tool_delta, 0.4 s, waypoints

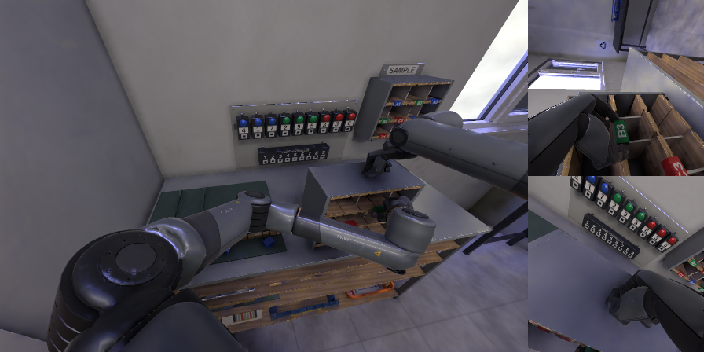R 357 364 452, -2 99 -16, -6 16 99, 0, tips 37 66 99, 25 46 64, 6 40 65, -13 37 59. L 381 443 389, -15 67 73, -94 12 -31, 18, tips 18 -22 123, 26 -68 123, 6 -45 63, -14 -43 56. Base. Head 37 38. Camera 644, 0 61 79, 100 0 0

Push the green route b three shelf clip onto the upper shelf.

R496502526506498500500t499481517i500500501m500500500r500500501 L499502503499500500519t499510500i502479501m500501510r500503510 B500500500
